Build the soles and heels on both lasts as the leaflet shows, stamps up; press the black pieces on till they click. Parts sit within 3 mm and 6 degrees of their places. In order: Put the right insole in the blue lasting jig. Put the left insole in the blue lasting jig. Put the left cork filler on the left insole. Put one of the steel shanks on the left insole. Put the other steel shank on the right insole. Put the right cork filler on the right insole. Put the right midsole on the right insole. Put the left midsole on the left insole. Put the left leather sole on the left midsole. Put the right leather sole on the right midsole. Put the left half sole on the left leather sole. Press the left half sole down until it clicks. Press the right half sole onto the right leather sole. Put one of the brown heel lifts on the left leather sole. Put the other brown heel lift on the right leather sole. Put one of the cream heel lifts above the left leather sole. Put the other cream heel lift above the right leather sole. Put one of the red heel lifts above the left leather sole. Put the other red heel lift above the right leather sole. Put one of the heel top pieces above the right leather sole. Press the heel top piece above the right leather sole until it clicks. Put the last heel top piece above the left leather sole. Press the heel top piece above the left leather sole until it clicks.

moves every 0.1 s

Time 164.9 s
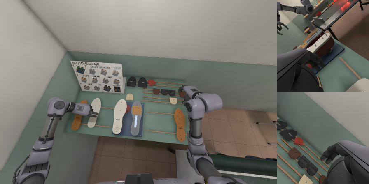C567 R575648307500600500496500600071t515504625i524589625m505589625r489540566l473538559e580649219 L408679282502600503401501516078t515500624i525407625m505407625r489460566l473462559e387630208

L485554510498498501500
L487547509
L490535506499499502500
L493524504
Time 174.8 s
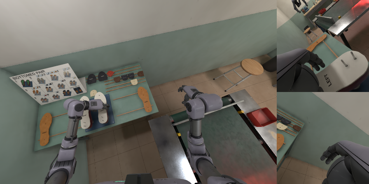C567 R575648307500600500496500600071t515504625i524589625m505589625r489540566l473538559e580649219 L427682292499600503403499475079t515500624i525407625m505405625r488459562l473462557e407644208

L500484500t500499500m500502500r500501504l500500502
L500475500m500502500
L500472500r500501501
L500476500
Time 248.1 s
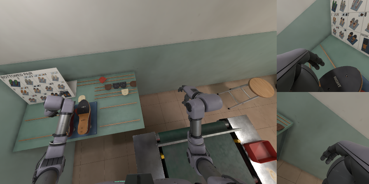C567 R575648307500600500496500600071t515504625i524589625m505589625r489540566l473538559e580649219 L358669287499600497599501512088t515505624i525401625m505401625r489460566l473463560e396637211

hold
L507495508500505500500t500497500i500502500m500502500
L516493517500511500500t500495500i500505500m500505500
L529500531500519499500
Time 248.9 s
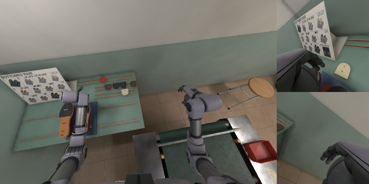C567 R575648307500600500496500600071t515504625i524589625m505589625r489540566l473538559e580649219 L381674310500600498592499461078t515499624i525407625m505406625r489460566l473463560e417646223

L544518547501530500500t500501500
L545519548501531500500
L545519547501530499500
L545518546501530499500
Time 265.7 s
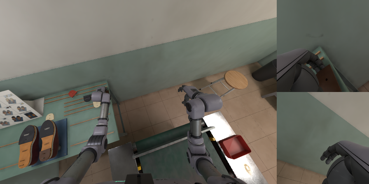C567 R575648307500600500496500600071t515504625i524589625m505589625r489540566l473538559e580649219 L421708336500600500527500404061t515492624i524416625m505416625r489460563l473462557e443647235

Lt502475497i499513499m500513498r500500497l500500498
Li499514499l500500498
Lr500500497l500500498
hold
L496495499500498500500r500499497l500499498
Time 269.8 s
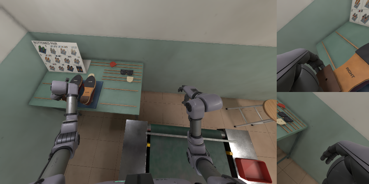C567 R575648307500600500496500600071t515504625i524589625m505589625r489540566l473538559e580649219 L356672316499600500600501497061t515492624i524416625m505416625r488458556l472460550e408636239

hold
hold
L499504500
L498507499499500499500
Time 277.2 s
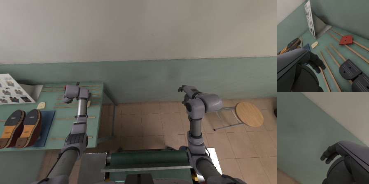C567 R575648307500600500496500600071t515504625i524589625m505589625r489540566l473538559e580649219 L368687315500600499600500501064t515493624i524414625m505414625r489460566l473462559e417641237

L528538497500498500500t500499500m500502500
L523531497501498500500t500497500m500502500
L516522498t501488500i500507500m500506500r500500498l500500498
L510515499500499500500t500499500i500501500m500501500r500500501l500501500
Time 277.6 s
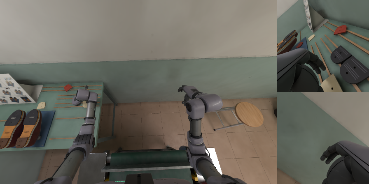C567 R575648307500600500496500600071t515504625i524589625m505589625r489540566l473538559e580649219 L377699314500600500600500503051t515485625i524419625m505419625r489460565l473462558e426644236

L506508500t500502500i500499500m500499500r500500501
Ll500500501
hold
hold
hold
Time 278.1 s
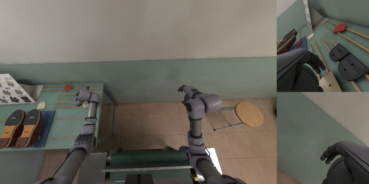C567 R575648307500600500496500600071t515504625i524589625m505589625r489540566l473538559e580649219 L378700314500600500600500503058t515490624i524417625m505416625r489460566l473462559e427645236

hold
L499500499
hold
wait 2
L499507500500500501500
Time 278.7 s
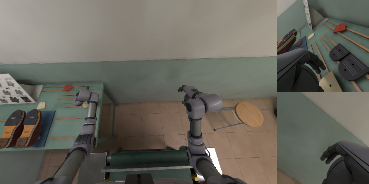C567 R575648307500600500496500600071t515504625i524589625m505589625r489540566l473538559e580649219 L378700313500600500600500503058t515490624i524417625m505416625r489460566l473462559e427645236

L499514501
L500516501
L501513501
L500509500
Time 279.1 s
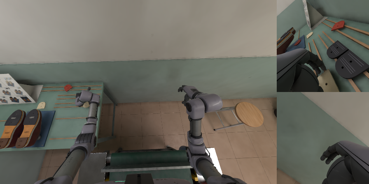C567 R575648307500600500496500600071t515504625i524589625m505589625r489540566l473538559e580649219 L378705314499600500600501504058t515490624i524417625m505416625r489460566l473462559e428644237

hold
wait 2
Lt500496500i500504500m500503500
Lt500494500i500505500m500505500
Li500501500m500505500
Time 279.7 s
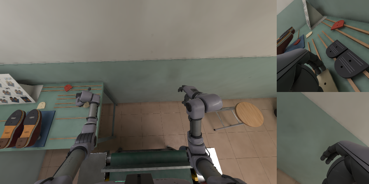C567 R575648307500600500496500600071t515504625i524589625m505589625r489540566l473538559e580649219 L378706314499600500600501504056t515489624i524419625m505418625r489460566l473462559e428644237

Li500499500m500499500
Lt501495500
Lm500498500
Lt501495500
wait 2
Lt500496500
Lt500496500
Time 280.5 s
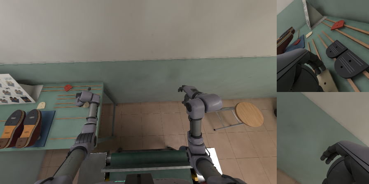C567 R575648307500600500496500600071t515504625i524589625m505589625r489540566l473538559e580649219 L378706314500600500600500504052t514485625i524418625m505417625r489460566l473462559e428644237

hold
Lt500496500
hold
Lt501497500i500502500m500502500
Lt501491499i500505500m500505499r500500498l500500498
Lt502485497i499508499m500508498r500500497
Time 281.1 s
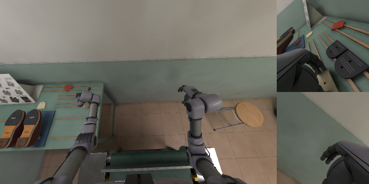C567 R575648307500600500496500600071t515504625i524589625m505589625r489540566l473538559e580649219 L378706314499600500600501504050t515483625i524419625m505418625r489460565l473462558e428644237

Lt502483497i499508499m500509498l500500497
Lr500500497
Lr500500497l500500498
Ll500500498
Lr500500497l500500498
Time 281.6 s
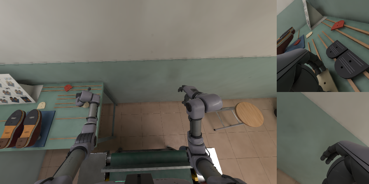C567 R575648307500600500496500600071t515504625i524589625m505589625r489540566l473538559e580649219 L378706314499600500600501504050t514483624i524420625m505418625r489460561l473462555e428644237

hold
L501502499r500499497l500499498
hold
L500501499
Lr500499498l500499498
L500500499
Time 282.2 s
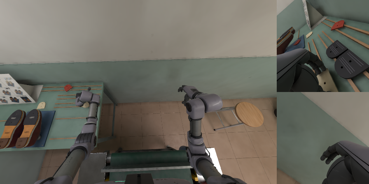C567 R575648307500600500496500600071t515504625i524589625m505589625r489540566l473538559e580649219 L377706314499600500600501504050t514484624i524420625m505418625r488459557l473461553e428644238

hold
L500499500
hold
L499498500
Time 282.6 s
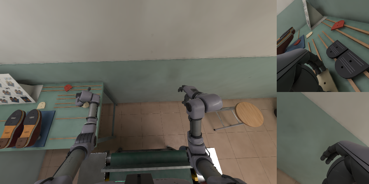C567 R575648307500600500496500600071t515504625i524589625m505589625r489540566l473538559e580649219 L377706314499600500600501504050t514483624i524420625m505418625r488458556l472461551e428644237

L499498500
L497495500
L493490500500502500500
L483478499500504500500
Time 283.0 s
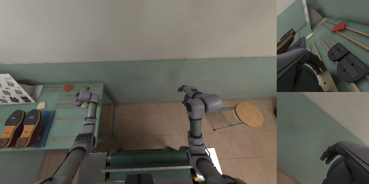C567 R575648307500600500496500600071t515504625i524589625m505589625r489540566l473538559e580649219 L375703314499600500600501502050t514483624i524420625m505418625r488458556l472461551e427644237

L472464497500507500500
L463452497500509500500
L459448497500510500500
L461450497500510500500
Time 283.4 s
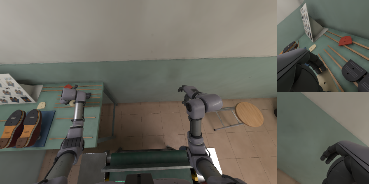C567 R575648307500600500496500600071t515504625i524589625m505589625r489540566l473538559e580649219 L360683312499600500599501489050t514483624i524420625m505418625r488458556l472461551e413642232

L465454497500510500500
L472463497500508499500
L479473498500505499500
L488484499500503500500
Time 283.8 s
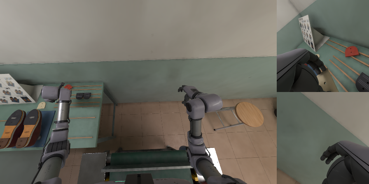C567 R575648307500600500496500600071t515504625i524589625m505589625r489540566l473538559e580649219 L349669311500600500598500479050t514483624i524420625m505418625r488458556l472461551e399635228

L496494500
hold
hold
hold
B498503503
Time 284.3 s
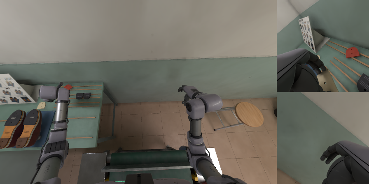C567 R575648307500600500496500600071t515504625i524589625m505589625r489540566l473538559e580649219 L349668311500600500598500478050t514483624i524420625m505418625r488458556l472461551e398634228

L500500500 B491512513
B481523526
B471534539
B465541547
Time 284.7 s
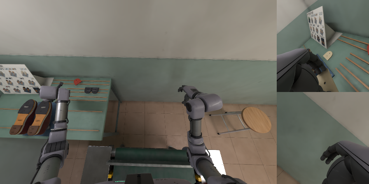C567 R575648307500600500496500600071t515504625i524589625m505589625r489540566l473538559e583649219 L349668311500600500598500478050t514483624i524420625m505418625r488458556l472461551e401634232

B461545553
B462544551
B465540547
B473532537
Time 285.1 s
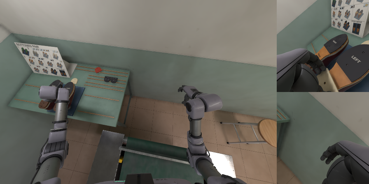C567 R575648307500600500496500600071t515504625i524589625m505589625r489540566l473538559e582649219 L349668311500600500598500478050t514483624i524420625m505418625r488458556l472461551e400634231

B481522526
B492510512
hold
hold
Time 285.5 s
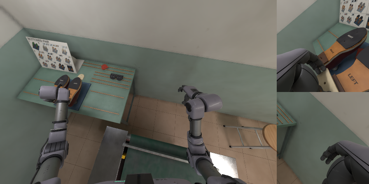C567 R575648307500600500496500600071t515504625i524589625m505589625r489540566l473538559e579649219 L349668311500600501598500478050t514483624i524420625m505418625r488458556l472461551e398634228

hold
hold
hold
hold
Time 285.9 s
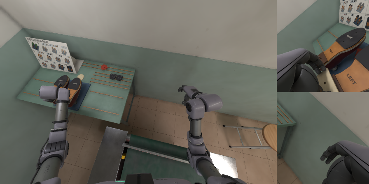C567 R575648307500600500496500600071t515504625i524589625m505589625r489540566l473538559e580649219 L349668311500600500598500478050t514483624i524420625m505418625r488458556l472461551e398634228

hold
hold
L502506500500501501500
L504511500
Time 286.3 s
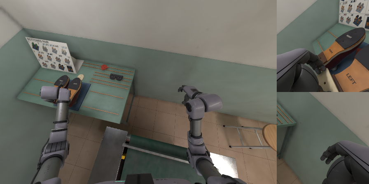C567 R575648307500600500496500600071t515504625i524589625m505589625r489540566l473538559e580649219 L349670311499600500597501477050t514483624i524420625m505418625r488458556l472461551e399635228

L504512499
L501509500
L500510500
L500512500
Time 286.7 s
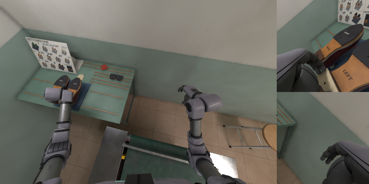C567 R575648307500600500496500600071t515504625i524589625m505589625r489540566l473538559e580649219 L350674311499600500597501477050t515484624i524420625m505418625r488458556l472461551e400636227

L500509500
hold
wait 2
Lt501486498i500499501m500508499r500499501
Lt500495499i501495501m500504499r500501504l500501503
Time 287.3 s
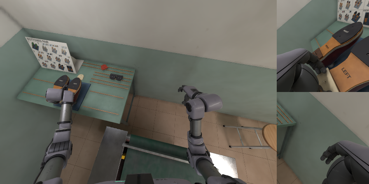C567 R575648307500600500496500600071t515504625i524589625m505589625r489540566l473538559e580649219 L350676311499600500597501477046t515482624i523427625m505417625r488458556l472461551e401637228

Lt500505500i501490501m500500499r500503507l500501504
Lt500509500i501489500m500498500r500502507l501503506
Lt500510500r500501506l500501506
Lt500505500
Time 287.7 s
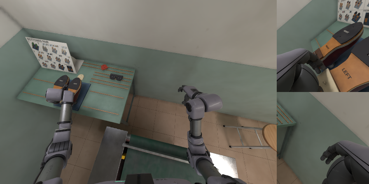C567 R575648307500600500496500600071t515504625i524589625m505589625r489540566l473538559e580649219 L350676311499600500597501477059t515490624i524416625m505416625r489460564l473463557e401637228

hold
hold
L500497500
L500492500
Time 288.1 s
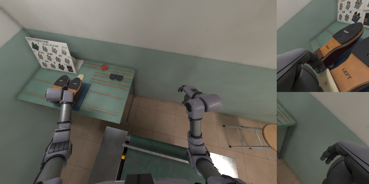C567 R575648307500600500496500600071t515504625i524589625m505589625r489540566l473538559e580649219 L350675311499600500597501477061t515491624i524415625m505415625r489460566l473462559e401637228

L500487500
L500484500
L500486500
hold
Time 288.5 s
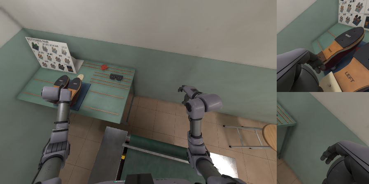C567 R575648307500600500496500600071t515504625i524589625m505589625r489540566l473538559e580649219 L350669311499600500597501477061t515491624i524415625m505415625r489460566l473462559e399635227

L500498500
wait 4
L501500500
hold
hold
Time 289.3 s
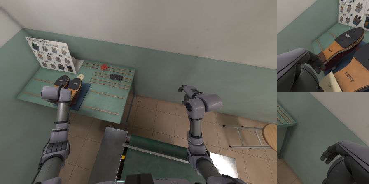C567 R575648307500600500496500600071t515504625i524589625m505589625r489540566l473538559e580649219 L350669311499600500597501477061t515491624i524415625m505415625r489460566l473462559e399635228

hold
L503497500500507500500t500499500i500501500m500501500
L507494499500514500500
L511490497500522500500
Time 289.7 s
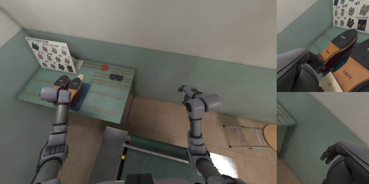C567 R575648307500600500496500600071t515504625i524589625m505589625r489540566l473538559e580649219 L352668311499600500594501465060t515490624i524416625m505416625r489460566l473462559e398635225

L515487497500528500500
L517485497500531499500
L517485497500532499500
L517485497500533499500
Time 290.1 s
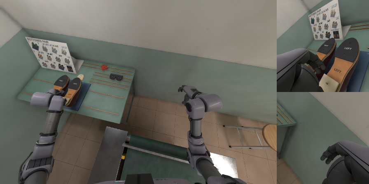C567 R575648307500600500496500600071t515504625i524589625m505589625r489540566l473538559e580649219 L358662310499600501573501432059t515490624i524416625m505416625r489460566l473462559e387630212

L517485497500533499500
L517485497500532499500
L518484497500532499500
L516486498500529499500
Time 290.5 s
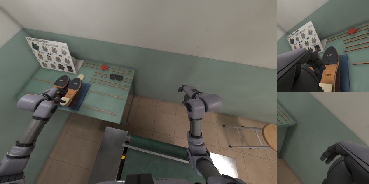C567 R575648307500600500496500600071t515504625i524589625m505589625r489540566l473538559e580649219 L366655308499600501530501405059t515490624i524416625m505416625r489460566l473462559e373613203

L513488499500525499500
L509491499500518499500
L506494499500513499500
L503497499
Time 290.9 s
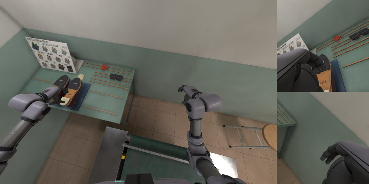C567 R575648307500600500496500600071t515504625i524589625m505589625r489540566l473538559e580649219 L370652308500600501506501400059t515490624i524416625m505416625r489460566l473462559e365598201

L501499500
hold
hold
B500502499
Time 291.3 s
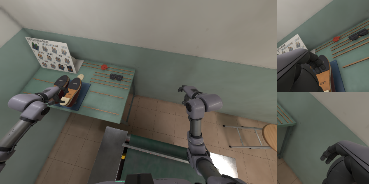C567 R575648307500600500496500600071t515504625i524589625m505589625r489540566l473538559e580649219 L370652308500600501506501400059t515490624i524416625m505416625r489460566l473462559e365597201

L500500500 B501507495
B502516490
B503526484
B503535479
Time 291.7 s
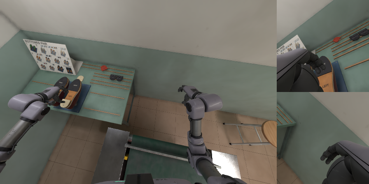C567 R575648307500600500496500600071t515504625i524589625m505589625r489540566l473538559e582649219 L370652308500600501506501400059t515490624i524416625m505416625r489460566l473462559e367597200

B504542475
B505549470
B506555466
B507561463
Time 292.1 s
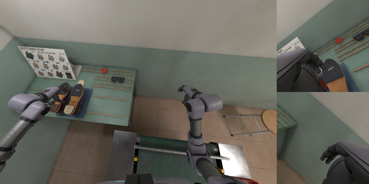C567 R575648307500600500496500600071t515504625i524589625m505589625r489540566l473538559e583649220 L370652308500600501506501400059t515490624i524416625m505416625r489460566l473462559e368597199

B508566460
B509568459
B509571456
B509572456
